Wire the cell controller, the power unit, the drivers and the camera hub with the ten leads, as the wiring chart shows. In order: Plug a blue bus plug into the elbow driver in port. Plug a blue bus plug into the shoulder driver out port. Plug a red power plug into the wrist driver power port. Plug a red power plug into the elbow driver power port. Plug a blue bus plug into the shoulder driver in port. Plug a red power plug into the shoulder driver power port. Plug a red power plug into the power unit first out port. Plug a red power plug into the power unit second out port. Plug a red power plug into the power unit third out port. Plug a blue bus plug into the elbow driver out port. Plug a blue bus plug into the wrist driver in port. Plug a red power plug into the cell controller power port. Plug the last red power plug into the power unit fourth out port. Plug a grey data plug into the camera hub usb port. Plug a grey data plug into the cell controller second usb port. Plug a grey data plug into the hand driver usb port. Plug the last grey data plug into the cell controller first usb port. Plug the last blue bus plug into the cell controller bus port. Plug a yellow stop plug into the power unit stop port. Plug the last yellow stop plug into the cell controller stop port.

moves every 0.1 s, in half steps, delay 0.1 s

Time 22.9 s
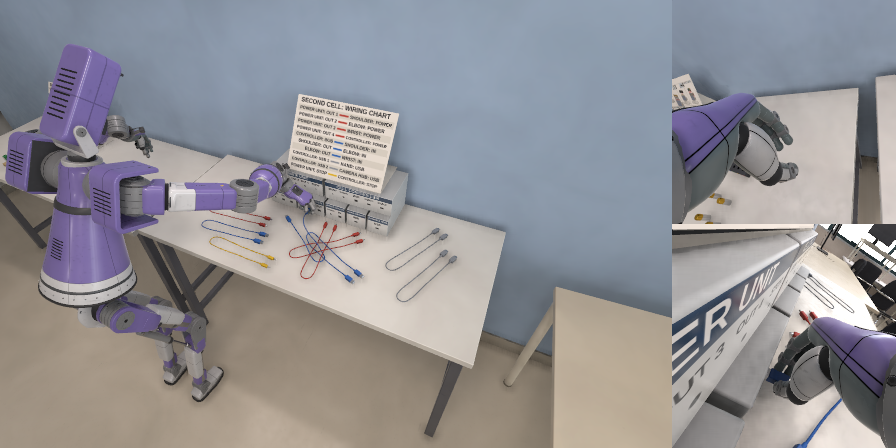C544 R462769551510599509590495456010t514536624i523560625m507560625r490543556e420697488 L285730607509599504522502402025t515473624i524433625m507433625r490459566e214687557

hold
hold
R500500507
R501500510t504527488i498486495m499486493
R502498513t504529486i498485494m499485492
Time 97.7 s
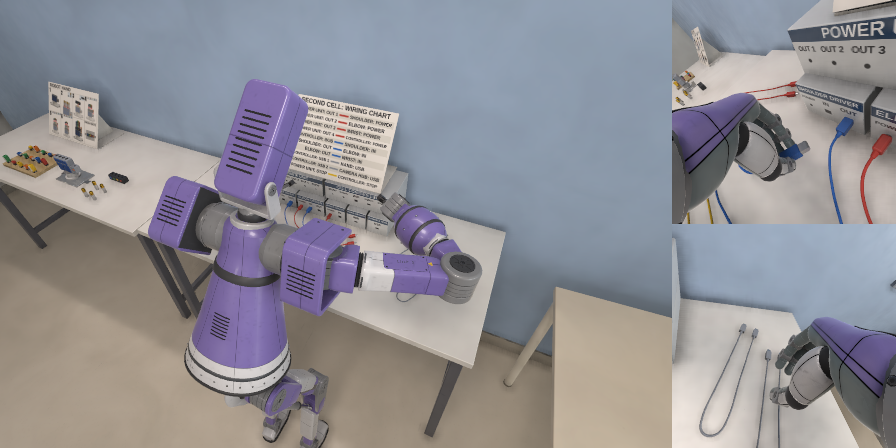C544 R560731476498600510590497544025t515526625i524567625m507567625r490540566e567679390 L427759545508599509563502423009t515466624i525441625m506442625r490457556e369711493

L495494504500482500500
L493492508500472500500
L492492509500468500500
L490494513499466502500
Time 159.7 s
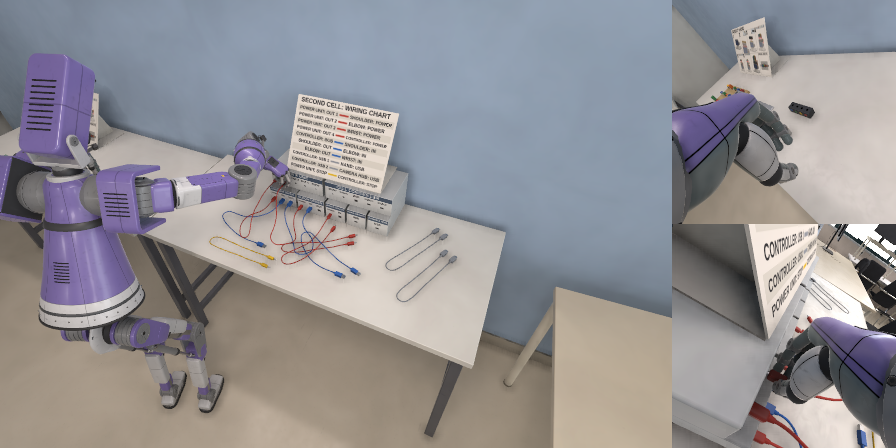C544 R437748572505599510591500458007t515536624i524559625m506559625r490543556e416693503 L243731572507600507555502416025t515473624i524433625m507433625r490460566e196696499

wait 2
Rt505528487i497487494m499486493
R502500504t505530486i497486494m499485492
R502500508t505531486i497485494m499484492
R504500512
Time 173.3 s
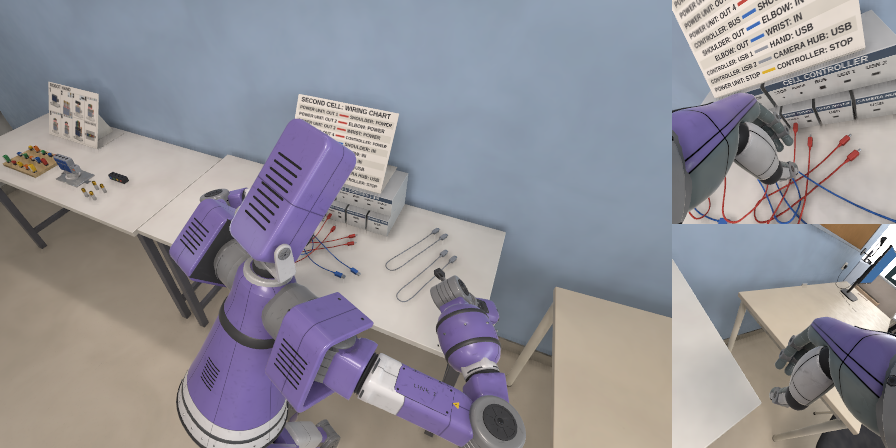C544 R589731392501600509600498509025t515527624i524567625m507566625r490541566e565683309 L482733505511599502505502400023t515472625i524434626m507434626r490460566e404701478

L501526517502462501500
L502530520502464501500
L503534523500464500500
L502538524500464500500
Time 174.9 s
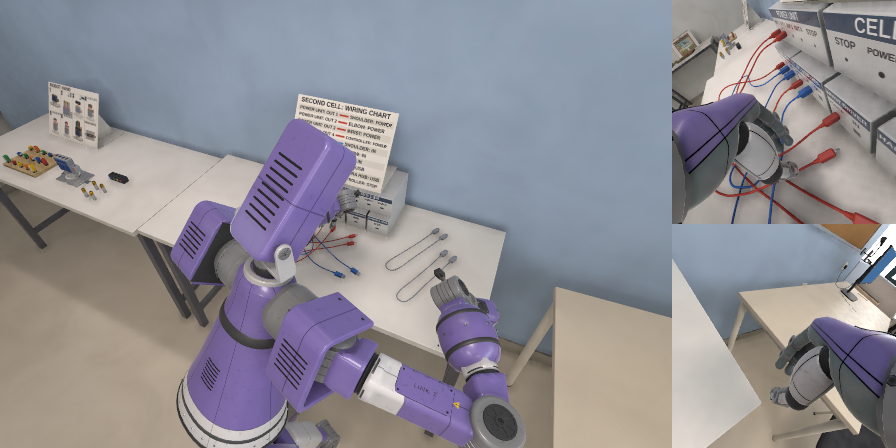C544 R589731392501600509600498509025t515527624i524567625m507566625r490541566e565683309 L484763521503599510589502454023t515472625i524434626m507434626r490460566e437716473

L500506500500496500500e505502499
hold
hold
hold
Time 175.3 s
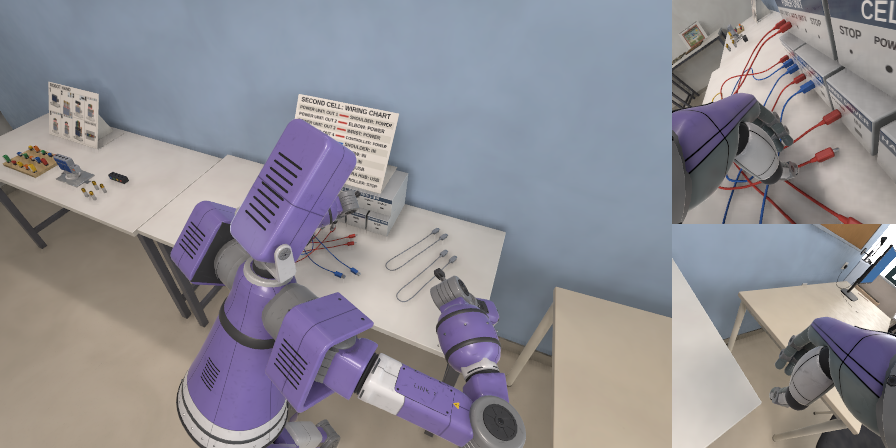C544 R589731392501600509600498509025t515527624i524567625m507566625r490541566e565683309 L484765522503599511590502457023t515472625i524434626m507434626r490460566e438716473

hold
L513512524500504500500
L524528545500508500500
L526548543502508501500
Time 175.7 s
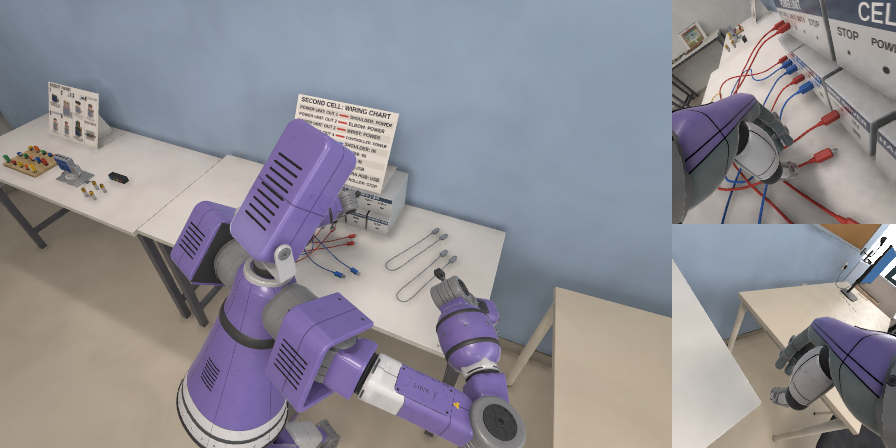C544 R589731392501600509600498509025t515527624i524567625m507566625r490541566e565683309 L485766525503599510590502456023t515472625i524434626m507434626r490460566e442715473

L518560529
L508542514501502498500
L504514505501502498500
hold
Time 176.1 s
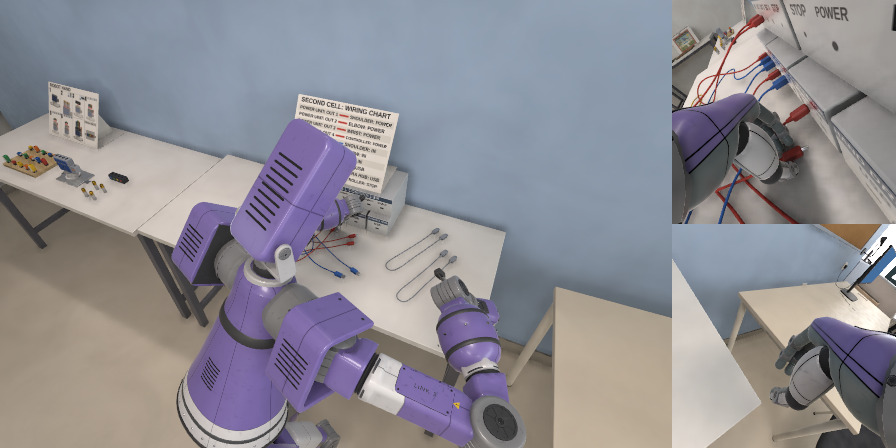C544 R589731392501600509600498509025t515527624i524567625m507566625r490541566e565683309 L489775530503599511588502453023t515472625i524434626m506434626r490460566e448715471

L500502500
Lm500500499
hold
Lt500496500i500503500m500504500
Lt500494500i500506500
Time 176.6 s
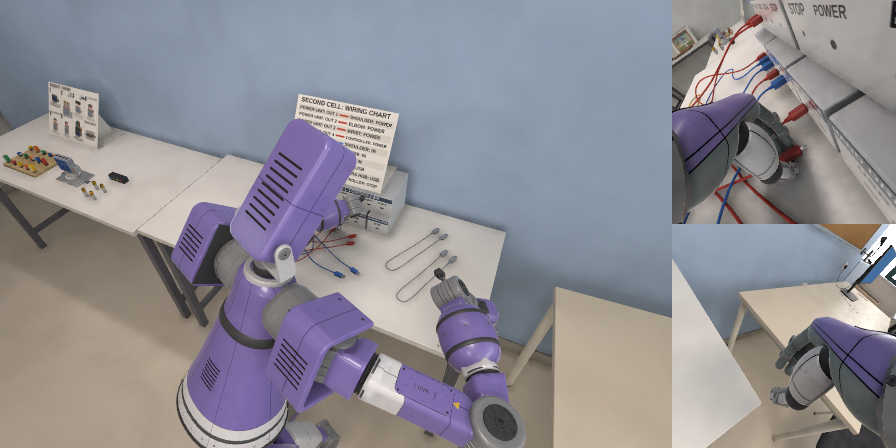C544 R589731392501600509600498509025t515527624i524567625m507566625r490541566e565683309 L489775530503599511588502453022t515472625i524435626m506434625r490460566e448715471

Lt500494500
Lt500494500i500506500m500505500
Lt500495500i500505500m500505500
Lt500499500i500501500m500506500
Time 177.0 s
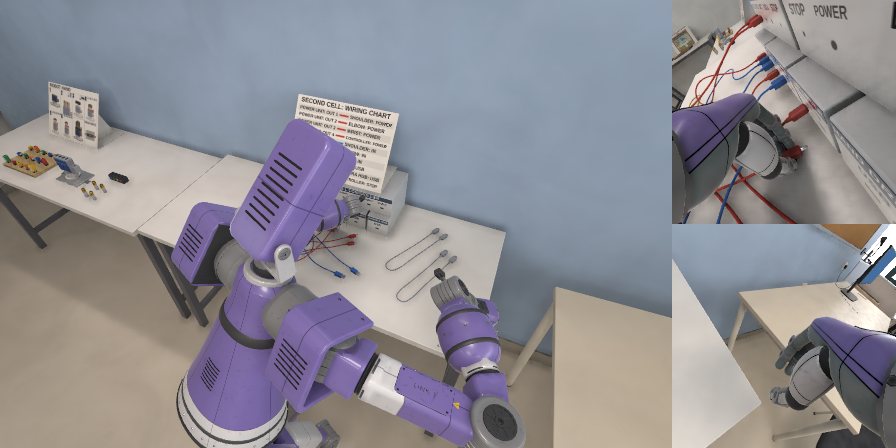C544 R589731392501600509600498509025t515527624i524567625m507566625r490541566e565683309 L488775530503599511588502453011t515466625i524441626m506439626r490460566e448715471

Lt500495498i499504499m500502499
Lt501486495i498508497m499506497r500500498
Lt502479493i498512496m499508496r500500497
Lt502479493m499509496
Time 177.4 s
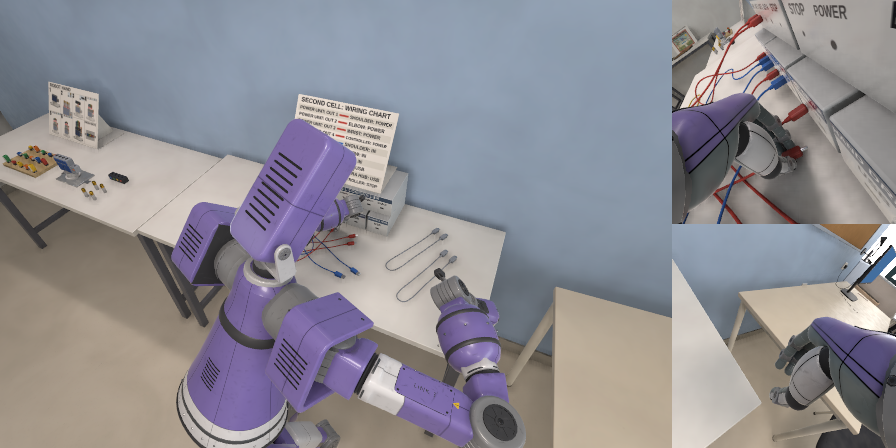C544 R589731392501600509600498509025t515527624i524567625m507566625r490541566e565683309 L489776530503599511588502453008t515465624i524442626m506441625r490460564e448715471

Lt502478492i498512496m500509496r500500497
Lt502479492r500500497
Lt502481493i498511496
L500500500t502482494i498510497m499508497r500500497
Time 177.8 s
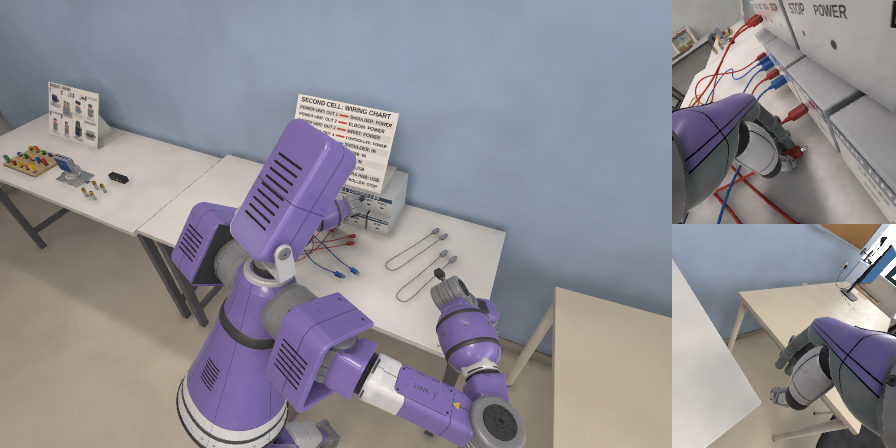C544 R589731392501600509600498509025t515527624i524567625m507566625r490541566e565683309 L489776530503599511588502453007t515464625i524442626m507441625r490460561e448715471

L498490499t502483494m499507497
L493474500t502484495i498509497r500499497
L475444504m500507497
L455420506500498500500t502485495i498508497r500499498
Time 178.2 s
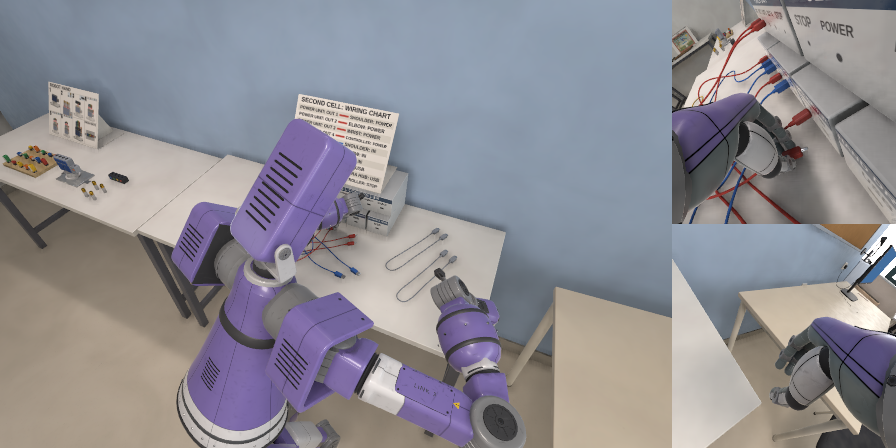C544 R589731392501600509600498509025t515527624i524567625m507566625r490541566e565683309 L486770530503599511588502453008t515464625i524442626m506441625r490459558e444714473

L436414510t502486495m500506497r500499499e424474529
L424422515498498499500t501487496m500506498r500499499
L414430519r500499499
L409440520499498502500r500499499
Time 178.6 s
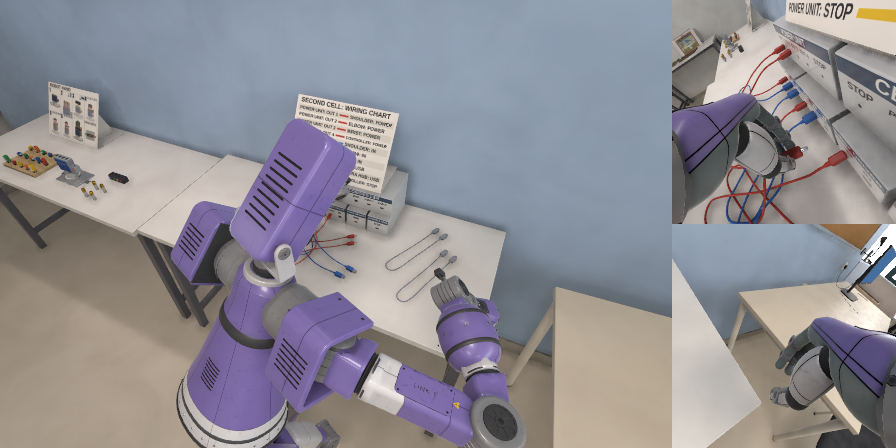C544 R589731392501600509600498509025t515527624i524567625m507566625r490541566e564683309 L471753533504599511589501454008t514465625i524442626m507441626r490458556e427709478

L405446523
L404450524500498500500
L401456525498498499500t502487496i499507498
L404462524e426458500
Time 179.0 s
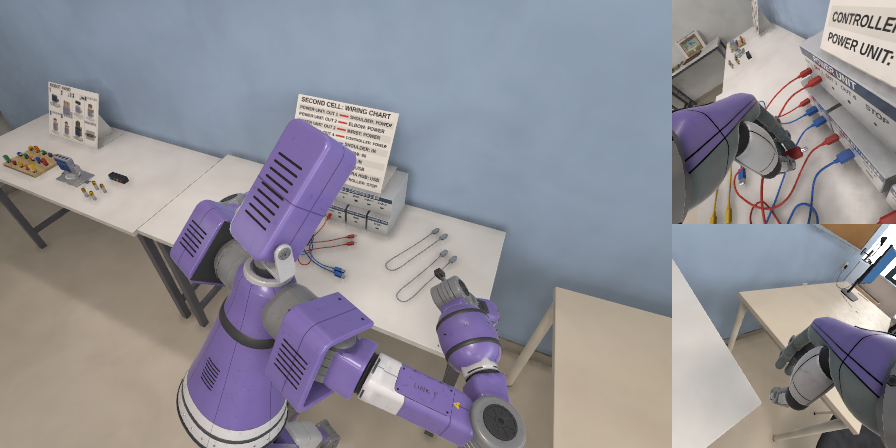C544 R589731392501600510600498509025t515527624i524567625m507566625r490541566e564683309 L451742538504599511589502455008t514465625i524442626m507441626r490457556e410703479

L419472522499498502500i499506498m499505498e440462499
L443484517500496500500
L469496509t501488497
hold
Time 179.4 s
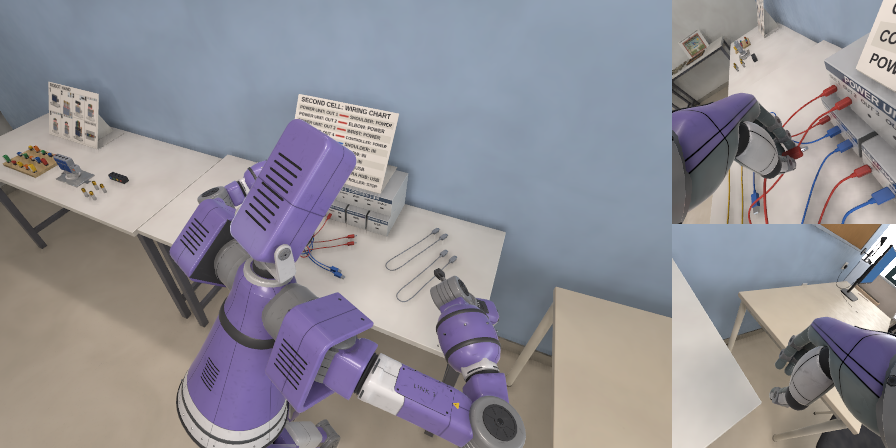C544 R589731392501600510600498509025t515527624i524567625m507566625r490541566e565683309 L438738541504599511590501457008t515465625i524442626m506441626r490457556e400697479

hold
hold
Lt501489497i499506498m500504498
Lt501491497i499505498r500500501 B503501500
B512506502
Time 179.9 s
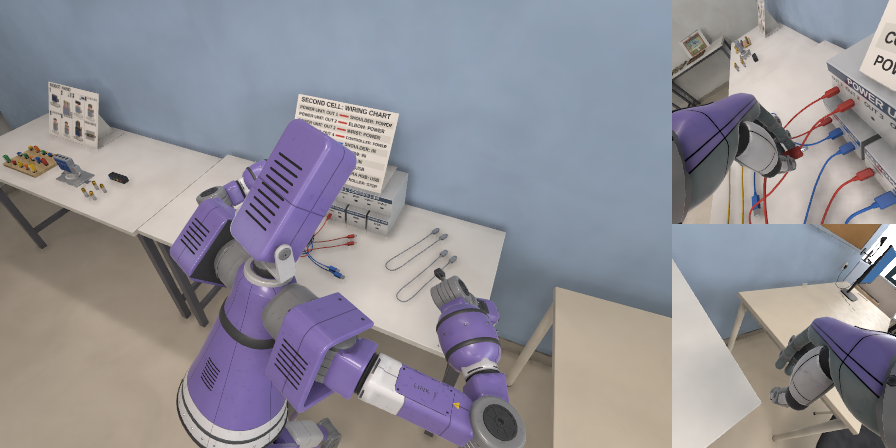C544 R589731392501600509600498509025t515527624i524567625m507566625r490541566e565684309 L437738542504599511590501457008t515465625i524442626m506441626r490457556e400697479

L502500501r500501502 B524511503
Lt501489497 B530514504
Lt501486496i499507498m500505498 B526512503
Lt501485495m500506497r500499499 B513507502
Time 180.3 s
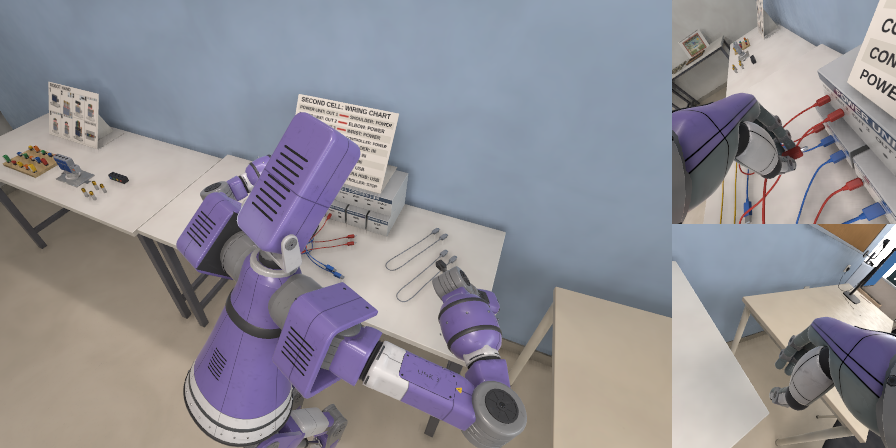C544 R593731404501600509599498510025t515527624i524567625m507566625r490541566e569684321 L440738552503599511590502457009t515465625i524442626m506441625r490458558e403697489

hold
hold
Lt501487496r500500499
hold
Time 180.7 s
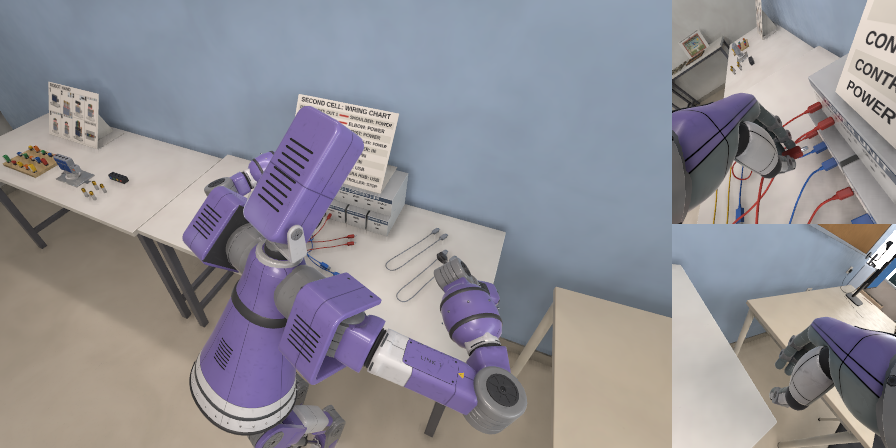C544 R592731405501600510599498510025t515527624i524567625m507566625r490541566e570683322 L440738553504599511591501458008t515464625i524442626m507441625r490457556e403697490

hold
hold
Lm499506498
hold
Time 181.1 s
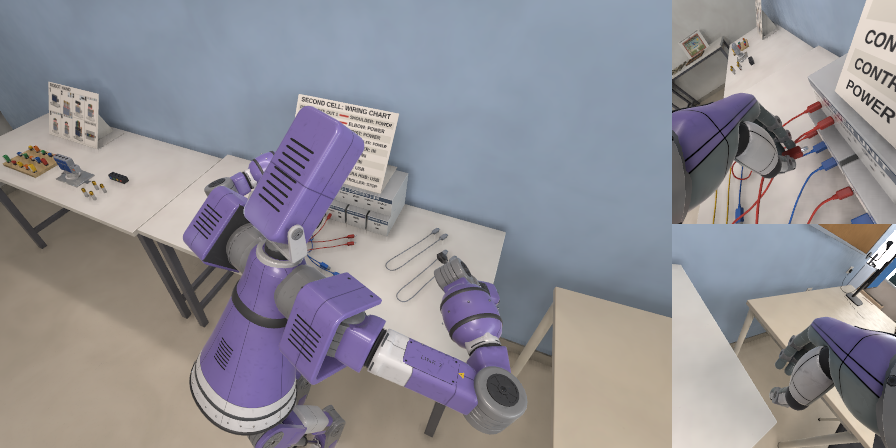C544 R593731405501600509599498510025t515527624i524567625m507566625r490541566e570684322 L440738553503599511591502458008t515465625i524442626m507441625r490457556e403697490

hold
hold
hold
L499504497
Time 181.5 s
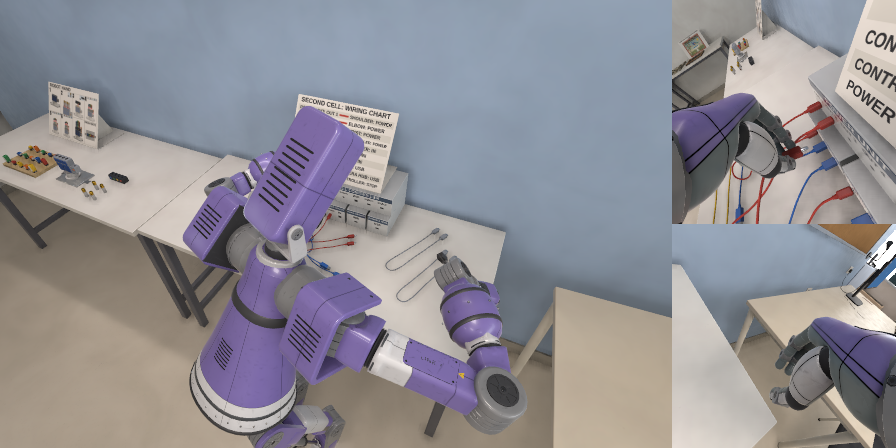C544 R593731405501600509599498510025t515527624i524567625m507566625r490541566e570684322 L440738553503599511591502458008t515465625i524442626m506441626r490457556e403697490

L499512495
L499530497t501491497i499505498m500504498
L500544500r500500501
L502544504
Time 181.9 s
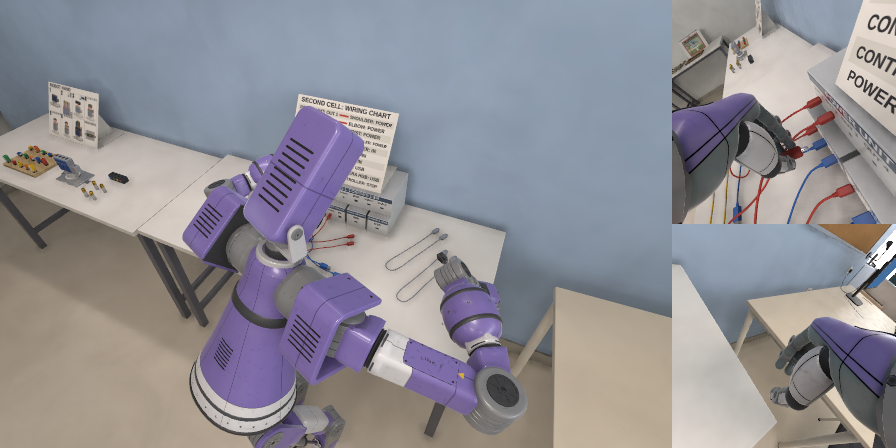C544 R593731405501600509599498510025t515527624i524567625m507566625r490541566e570684322 L440744553503599511591501458009t515465625i524442626m506441625r490457556e403699489

L502532504t501489497
L502516504t501487496i499506498m500505497
Li498507498m500506497
L500500500r500500499
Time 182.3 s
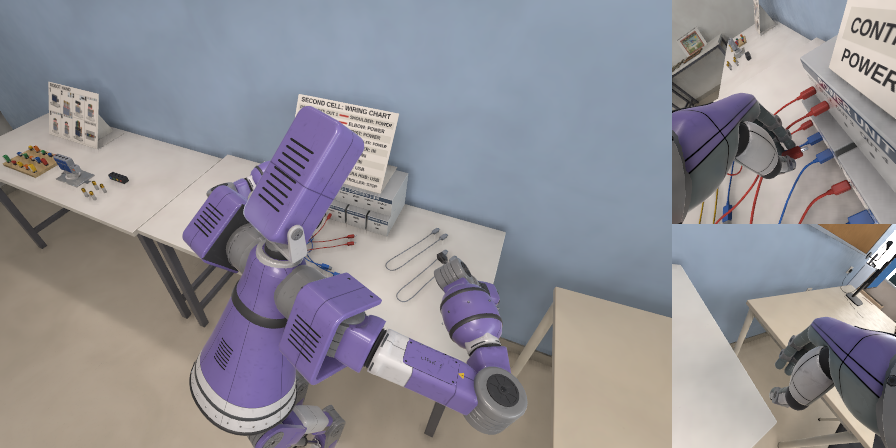C544 R593731405501600509599498510025t515527624i524567625m507566625r490541566e570683322 L440748553503599511591502458008t515465625i524442626m506441625r490457557e404701489

Lt502486496
hold
hold
Lt502487496
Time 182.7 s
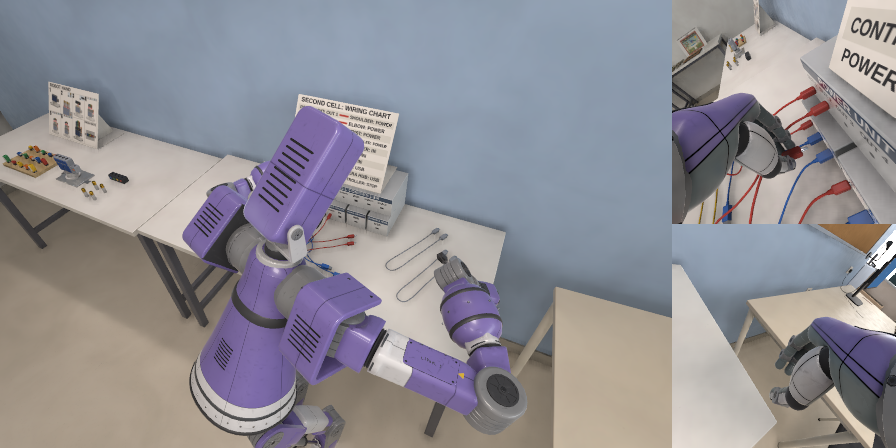C544 R593731405501600509599498510025t515527624i524567625m507566625r490541566e570684322 L440748553503599511591502458008t515465625i524442626m507441625r490457556e404701489

L501500503
L510500522t501488496i499507498m499505498
L520500545
L522498548
L518498541t501487496m500506498
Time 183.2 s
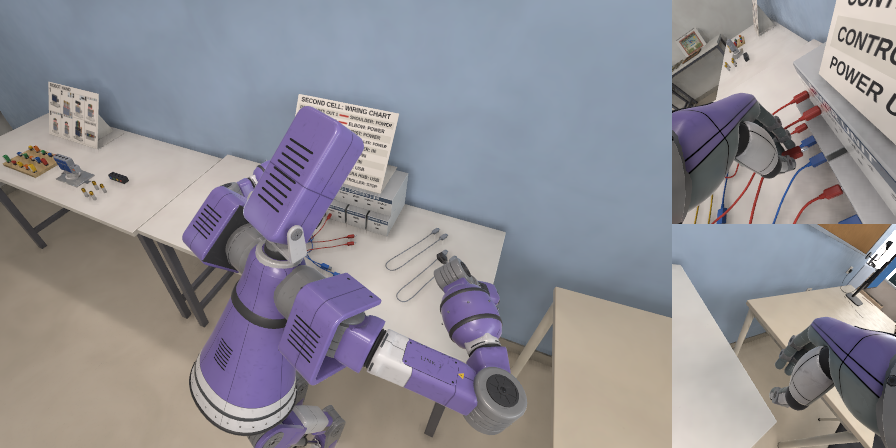C544 R593731405501600509599498510025t515527624i524567625m507566625r490541566e570684322 L443748559503599510591501458008t515465625i524442626m506441625r490457556e411702491

L512500530501500498500t502486496
L510500522t502485495i498508497m500507497
L509498520
L509500517t501488496i499507497m500506497
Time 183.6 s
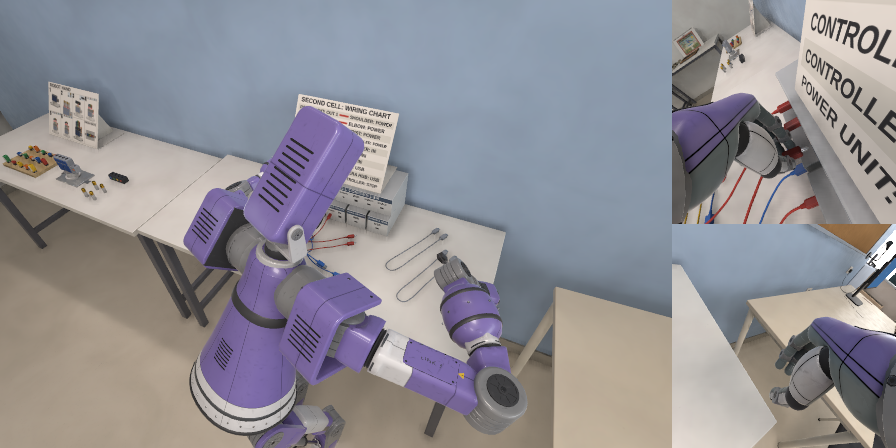C544 R593731405501600509599498510025t515527624i524567625m507566625r490541566e570684322 L445748565504599510591501458008t515464625i524442626m506441625r490457556e418702492

L506500510i499507498m500505498
Lt502486496m500506498
Lt502484495i498508497m499507497
hold
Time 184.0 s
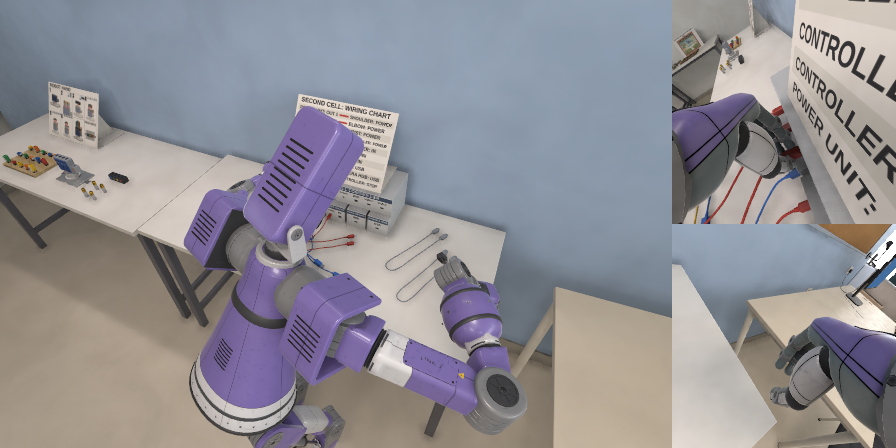C544 R593731405501600509599498510025t515527624i524567625m507566625r490541566e570684322 L446748567504599510591501458008t514464625i524442626m506441625r490457556e419701493

L503500502500500500500t502486495i499508497
hold
L504500500
L508500498t503484495i498509497
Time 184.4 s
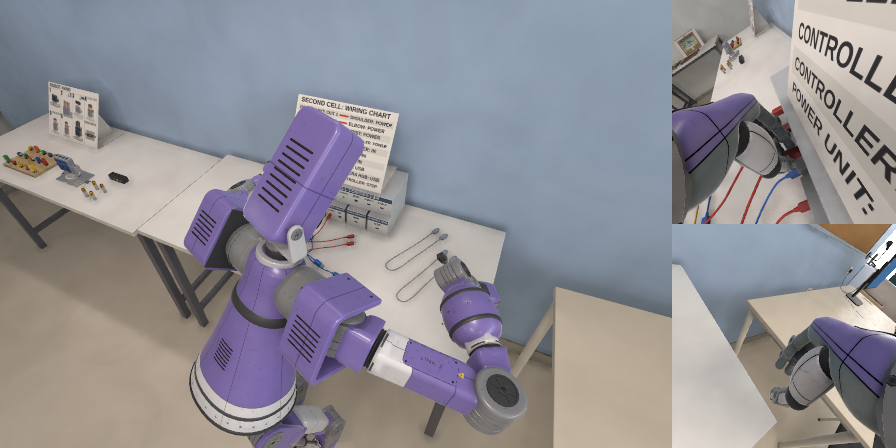C544 R593731405501600509599498510025t515527624i524567625m507566625r490541566e570684322 L446748567504599510591501458008t514464625i524442626m506441625r490457556e420701493

L507498500t502483495
L503496502t502483494
L497496505i498510496
L494500506t501485495
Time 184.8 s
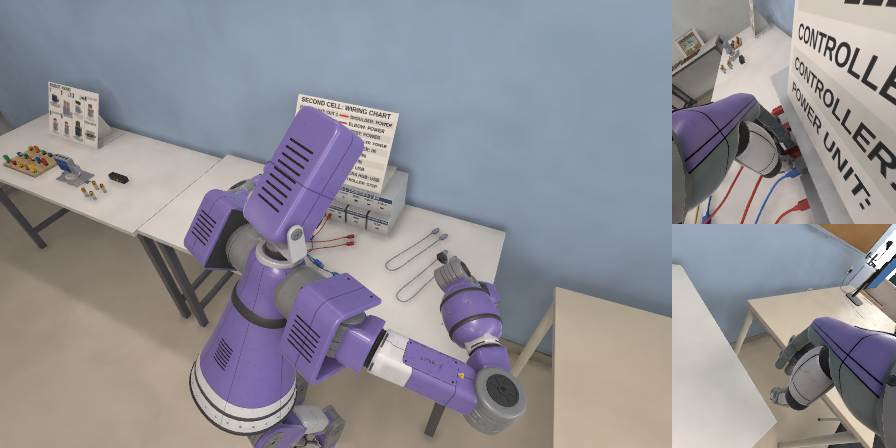C544 R593731405501600509599498510025t515527624i524567625m507566625r490541566e570684322 L447747567504599510591501458008t515464625i524441626m505441625r490457556e420701493

L495506504
L502508501i499508497
Lt503483494
L504498500
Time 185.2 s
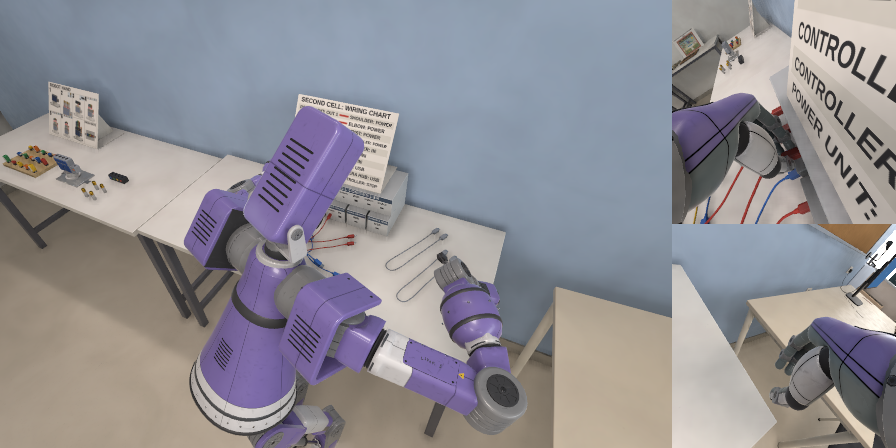C544 R593731405501600509599498510025t515527624i524567625m507566625r490541566e570683322 L446748567504599510591501458008t513465625i524443625m505441625r490457556e420702493

hold
L504498500
hold
hold
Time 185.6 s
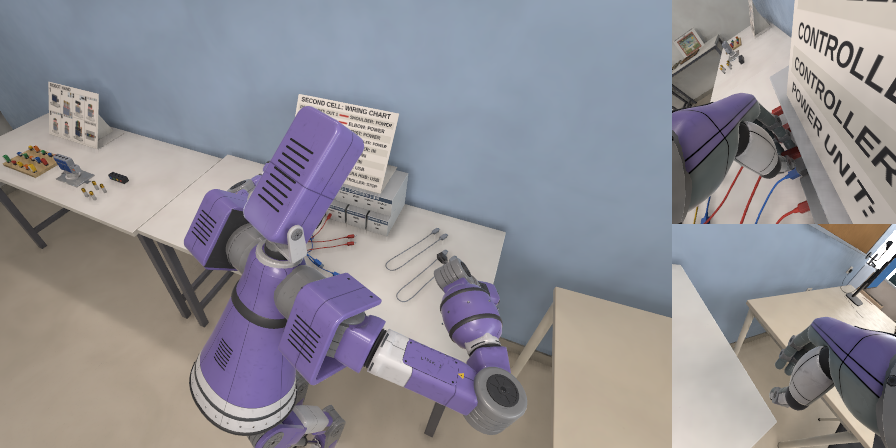C544 R593731405501600509599498510025t515527624i524567625m507566625r490541566e570684322 L446748567504599510591501458008t514464625i524442626m506441625r490457556e420702493

Lt503483494i498510497m500508497
hold
L502500504
L505500508
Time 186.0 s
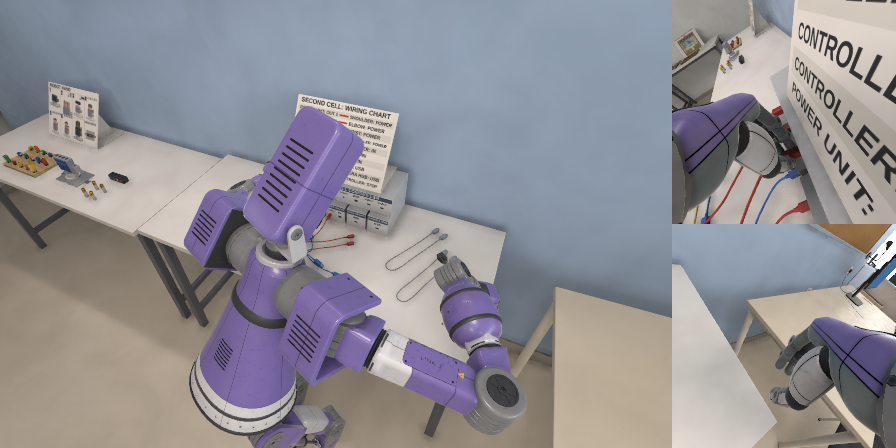C544 R593731405501600509599498510025t515527624i524567625m507566625r490541566e570684322 L446748567504599510591501458008t514464625i524442626m506441625r490457556e420701493

Lt503484495i498509497
hold
Lt504485495i499508497
Lt504486495m500507497
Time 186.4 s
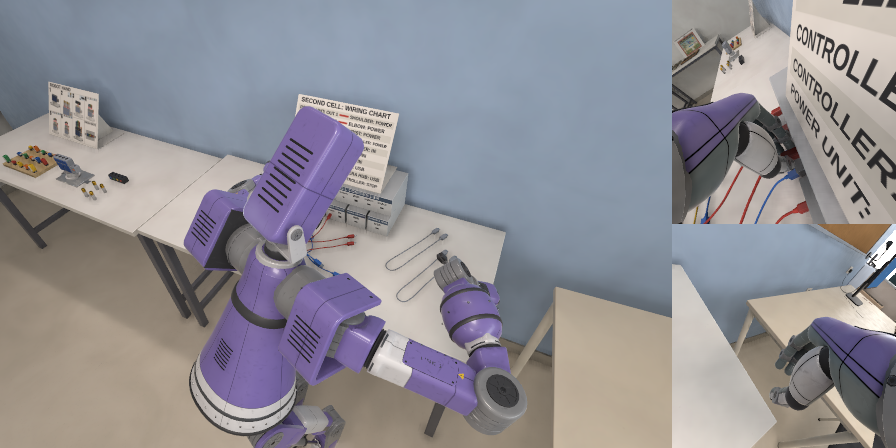C544 R593731405501600510599498510025t515527624i524567625m507566625r490541566e570684322 L446748568504599510591501458008t513464625i523442626m506441625r490457556e420701493

hold
Lt504486496
Lt505478492i498511496m500510495r500500501
L507500504t506467485i496517493m500515492
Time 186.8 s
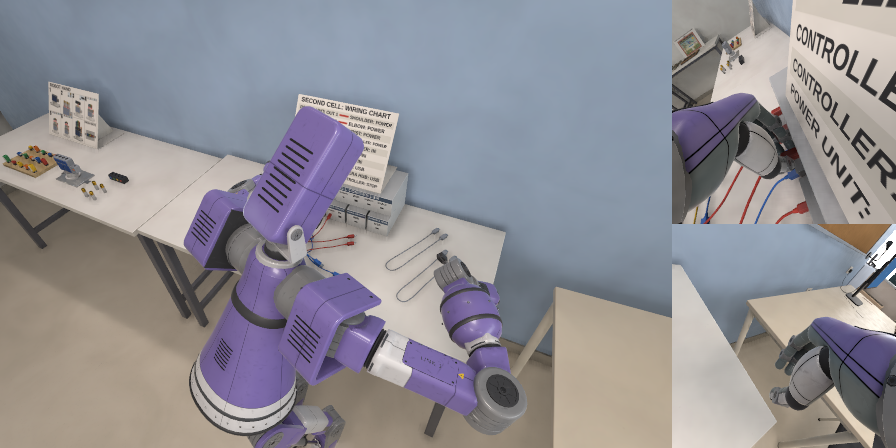C544 R593731405501600510599498510025t515527624i524567625m507566625r490541566e570684322 L446748568504599510591501458008t513464625i524443626m506441625r490457556e420701493

L509500508t507465483i496518492m499517491
L510500511
L512500512r500500499
L513500513t509466483
